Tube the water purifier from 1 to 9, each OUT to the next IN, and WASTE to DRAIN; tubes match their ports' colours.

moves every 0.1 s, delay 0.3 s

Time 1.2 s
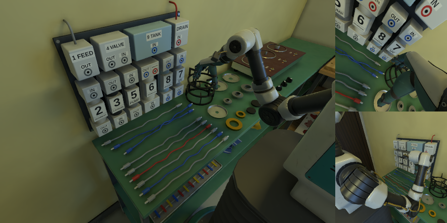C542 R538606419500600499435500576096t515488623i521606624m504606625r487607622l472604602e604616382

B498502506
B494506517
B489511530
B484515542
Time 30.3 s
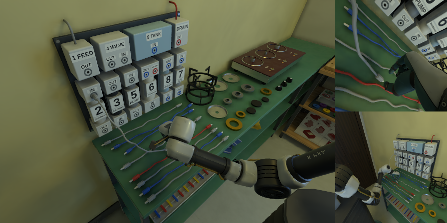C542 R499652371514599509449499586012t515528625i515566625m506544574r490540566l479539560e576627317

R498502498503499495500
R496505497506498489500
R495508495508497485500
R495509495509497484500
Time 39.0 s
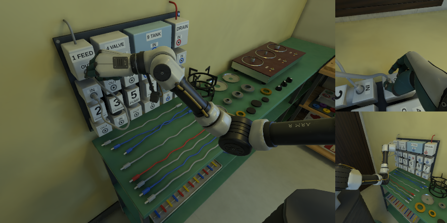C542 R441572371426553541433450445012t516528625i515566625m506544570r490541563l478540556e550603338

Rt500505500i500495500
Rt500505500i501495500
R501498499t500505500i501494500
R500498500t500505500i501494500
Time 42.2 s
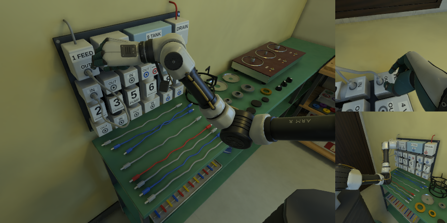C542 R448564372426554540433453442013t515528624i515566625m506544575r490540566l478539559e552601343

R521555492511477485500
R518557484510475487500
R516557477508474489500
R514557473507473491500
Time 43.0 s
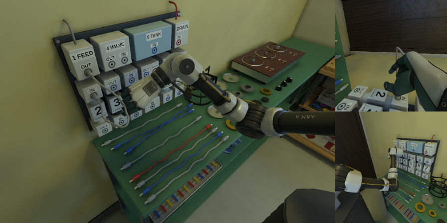C542 R465606362429570512475492404012t515528624i515566625m506544575r490540566l478539559e569605354

R511550465506468492500
R511546463505468492500
R512543463504468492500
R511539468502474493500
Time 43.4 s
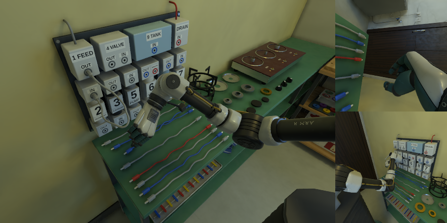C542 R469626350435576493511500401012t515528624i515566625m506544575r490540566l478539559e565608348

R509536475500480495500
R506532485500489497500
R503526494
R501515498
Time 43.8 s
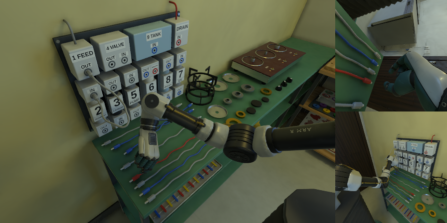C542 R474646334451582471552500415012t515528624i515566625m506544575r490540566l478539559e553608334

hold
hold
hold
R501502499497500505500
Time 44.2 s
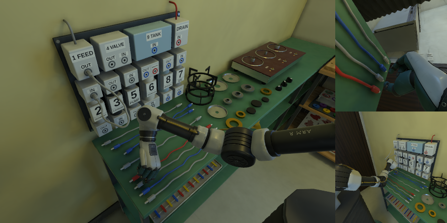C542 R475654333453583469555500417012t515528624i515566625m506544575r490540566l478539559e551608332

R501506500494500510500
R503508501492500513500
R503509500491500515500
R502512499492501513500
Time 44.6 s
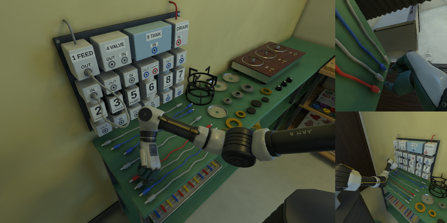C542 R475655333450580467555500417012t515528624i515566625m506544575r490540566l478539559e552608332

R501514498494501511500
R500513498496500506500
R500511498
R499505498500500501500
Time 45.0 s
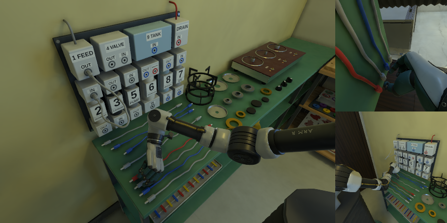C542 R475659333436565459555500416012t515528624i515566625m506544575r490540566l478539559e558611336

hold
Ri500501501
Ri500502501
hold
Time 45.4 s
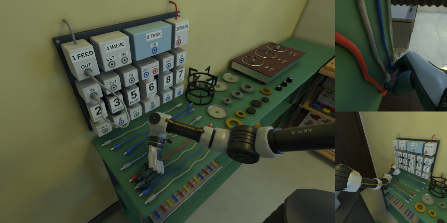C542 R474662333434561457555500416011t515528624i515564625m506544574r490540566l478539559e557610336

hold
hold
hold
hold
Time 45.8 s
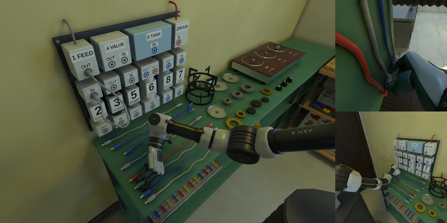C542 R474664332434561457555500416012t515528624i515566625m506544574r490540566l478539559e557611336

hold
hold
hold
R501491500
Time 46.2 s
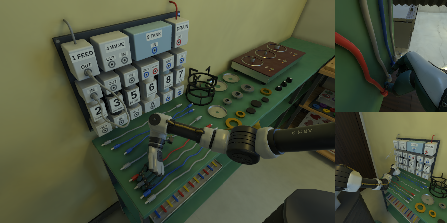C542 R474663332434561457555500416012t515528624i515566625m506544575r490540566l478539559e557611336

R500486500
R499487503
R498492504
R498498504
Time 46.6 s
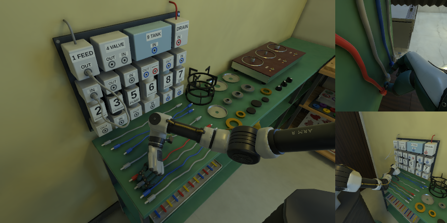C542 R474662333434561457555500416012t515528624i515566626m506544575r490540566l478539559e558611336

R499504501
R500504499
hold
Rt501500500
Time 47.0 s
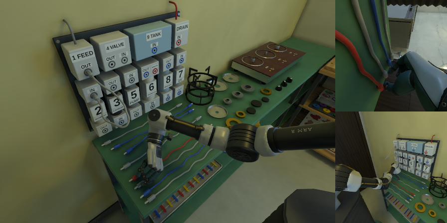C542 R473661334434561457555500416012t515528624i515566626m506544575r490540566l478539559e556609337

Ri500499500
hold
hold
hold
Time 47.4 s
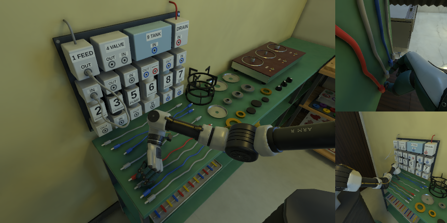C542 R473661334434561457555500416012t515528624i515566626m506544575r490540566l478539559e556609337

R502498497t501493500i500506499
R503498496t501492500i499507499
R503499495t501493500
R502498495t501496500i500502500
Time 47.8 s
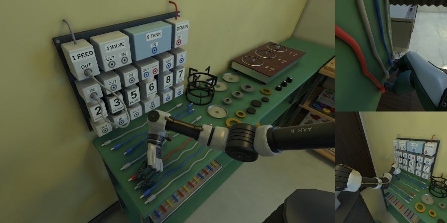C542 R473661334434561457555500416013t515527624i515566625m506544575r490540566l478539559e556609337

R503499494i500499501
R505499493t500500501
R505499493t499502500
R504497494
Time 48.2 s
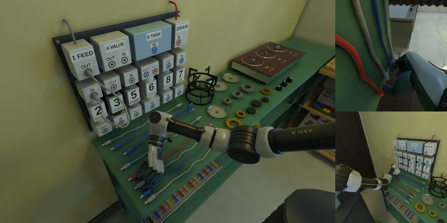C542 R474661332434561457555500416023t516520624i515572625m506544575r490540566l478539559e558611336

R503496495
R502494496
hold
hold
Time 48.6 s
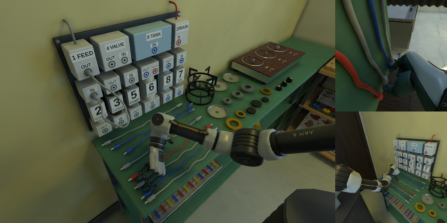C542 R476661330434562457554500416020t515522624i515571626m506544574r490540566l478539559e561614335

R501498499
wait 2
R500495501t500504500i500494500
R499493503
R497496505t500504500
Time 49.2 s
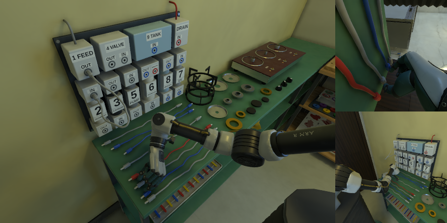C542 R476660330434561457555500416020t515522624i515571626m506544574r490540566l478539559e562614335

R496502505i500495499
R497505502t501510498i502488497m500500498r500500498l501501499
R500507500t500502500i500501500m499500500r499500500l501500500
R501506499m500500501r500500501
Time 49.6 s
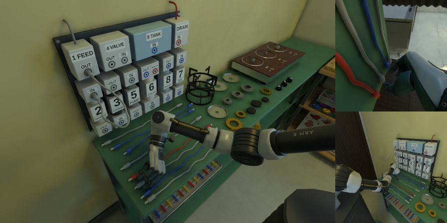C542 R475659332434561457555500416013t515526624i515566626m506544574r490540566l478539559e559612336

R501504499m500500501r500500501l500500501
R501502499
R501501499t500499500
hold
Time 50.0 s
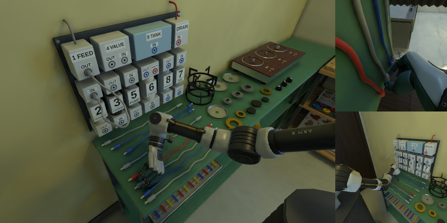C542 R474662332434561457555500416008t515530624i516563625m506544574r490540566l479539559e558611336

hold
hold
Rt500504500i500495500
hold
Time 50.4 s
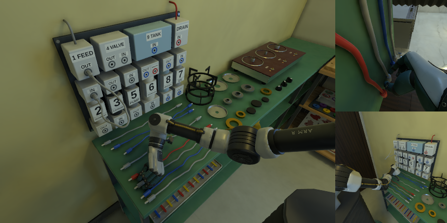C542 R474663332434561457555500416011t515528624i515565626m506544575r490540566l479539560e557611336

Rt500504500i500494500
Rt500504500i501494500
Rt500500499i500498499
Rt500505498i501493497m500500499r500500499l500500499
Rt501511497i502489496m500500497r500500497l500500497
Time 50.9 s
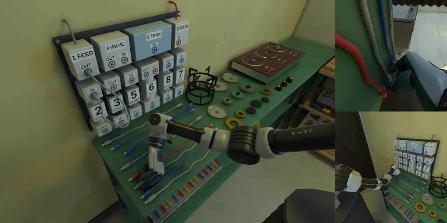C542 R474663332434561457555500416005t515532624i515560626m506544574r490540566l479539560e558611336

Rt501515496i502487496l501500497
Ri502488496m500500497r500500497
Ri502487495m500500497r500500497l501501498
Rt502513496m500500497l501500498
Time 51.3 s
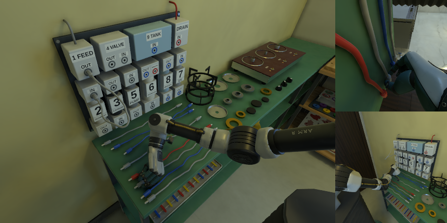C542 R474663332434561457555500416004t515532624i516559625m506544573r490540564l478539558e558611336

Rm500500497r500500497l500500498
Rm500500497r500500497l500500498
R501497499
R501487499m500500497r500501497l500501498
R500476499
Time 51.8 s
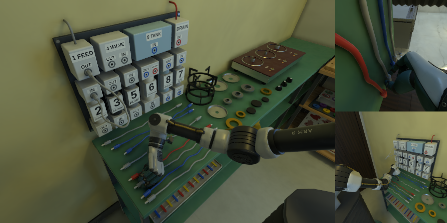C542 R474663332434561457555500416004t515533624i516558625m506544568r490540560l479540554e558611336

R497466501500504499500m500500497l500501498
R493464503500510498500
R486473508500519497500m500501498r499501499l500501499
R480484512499527496500
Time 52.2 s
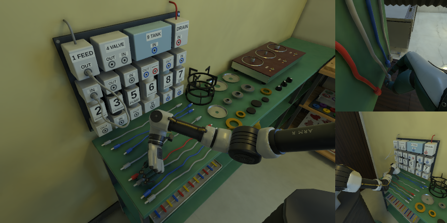C542 R474658333434562457554500416004t515533624i516558625m506544565r490541557l479541552e559612336

R477492515497532496500
R475493517495535497500r500502499
R476493518494535498500
R476491519494535499500
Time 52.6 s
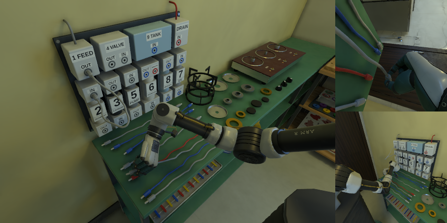C542 R466649338427566481522496402004t515533624i516558625m506545563r490542556l478542551e565615338

R477491520494535500500
R478491521493535501500
R481493521492535503500
R484493521492534504500
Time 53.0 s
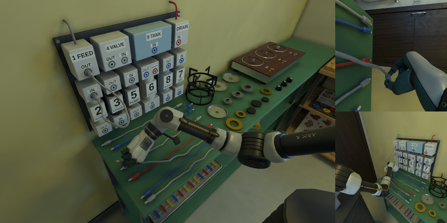C542 R457646346427567508480489403004t515533624i516558625m506545563r490543556l478542551e567617336

R485493522492532505500
R484492523492528507500
R482493525494521506500
R481495526497513505500
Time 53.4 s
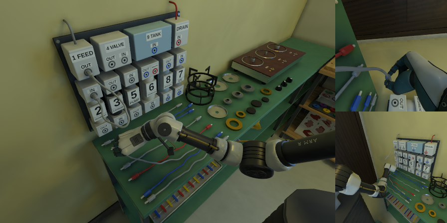C542 R449644356434568533438477425004t515533624i516558625m506545563r490543556l478542551e567620329

R483496522499506503500
R487498517
R493498509500501500500
hold
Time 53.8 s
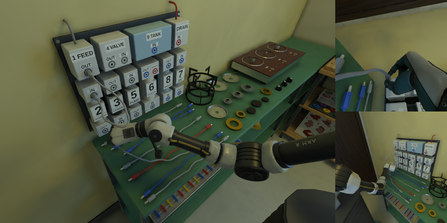C542 R442642367439566543424466445004t515533624i516558625m506545563r490543556l478542551e562618326

hold
hold
hold
hold
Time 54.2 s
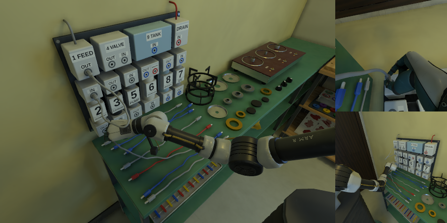C542 R439642370439566544423466446004t515533624i516558625m506545563r490543556l478542551e557614328

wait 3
R499498500503502501500
R497498502504504502500
R496498503503504502500
R497498503502502501500
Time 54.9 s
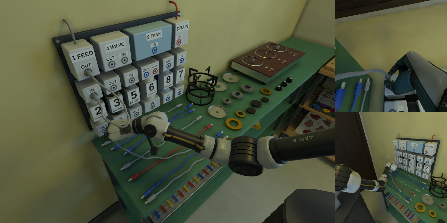C542 R439642370439566544423466446004t515533624i516558625m506545563r490543556l478542551e557614328

R497498504
R497498504
R498497503
hold
